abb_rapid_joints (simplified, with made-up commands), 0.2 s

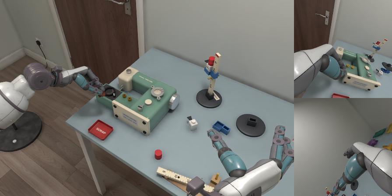R joints 100 37 -32 139 9 -103 126, 710 -155 451, 87 47 -15, 49 -86 13, 119, tips 21 -14 152, 30 130 154, 6 130 155. L joints 75 69 -23 97 84 -54 55, 824 450 165, 25 -70 -67, -92 -38 6, 0, tips 21 -48 153, 25 -66 155, 9 -56 79. Torso joints 268. Base. Camera 314 -179 931, 55 41 -72, 58 -82 -2
T_ROB_R: MoveAbsJ [99.7,37.1,-32.1,138.8,8.7,-102.8,125.7], v10, fine, tool0;
T_ROB_R: g_MoveTo 119.0;
T_ROB_R: Set_thumb [21.3,-13.6,151.9];
T_ROB_R: Set_index [30.0,129.6,153.6];
T_ROB_R: Set_middle [5.7,130.3,154.5];
T_ROB_L: MoveAbsJ [75.3,69.1,-23.0,97.1,83.6,-54.0,54.6], v10, fine, tool0;
T_ROB_L: g_MoveTo 0.0;
T_ROB_L: Set_thumb [21.3,-47.7,152.9];
T_ROB_L: Set_index [24.7,-66.2,155.4];
T_ROB_L: Set_middle [8.6,-55.8,79.2];
Set_torso [267.9];
Set_base [0.0,0.0,0.0];

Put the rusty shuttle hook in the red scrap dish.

T_ROB_R: MoveAbsJ [99.7,37.1,-32.2,138.8,8.6,-102.9,125.7], v10, fine, tool0;
T_ROB_L: MoveAbsJ [69.5,74.9,-22.2,107.3,72.7,-49.8,74.7], v300, fine, tool0;
T_ROB_L: Set_thumb [23.9,-61.0,148.5];
T_ROB_L: Set_index [27.2,-53.0,150.6];
T_ROB_L: Set_middle [8.7,-55.8,79.2];
Set_base [0.0,-0.1,0.0];
